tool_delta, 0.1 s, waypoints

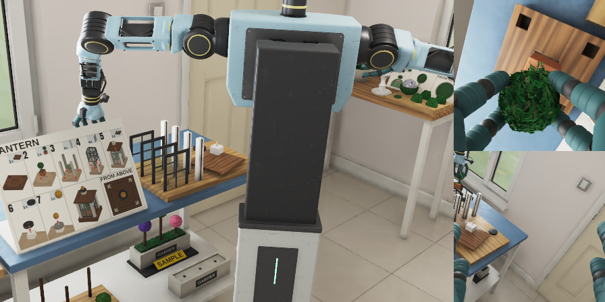R 508 432 1816, -94 13 33, 25 -43 87, 112, tips 19 -66 131, 19 66 131, -19 66 131, -19 -66 131. L -431 720 1704, -11 98 17, 89 17 -42, 31, tips 19 23 130, 19 -24 131, -19 -26 131, -19 23 131. Base. Camera 879, 2 41 91, 100 -5 0

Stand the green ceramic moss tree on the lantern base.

R500500499500500500500 L497502513501500500485t500493498i500513496m500513497r500488496 B500500500
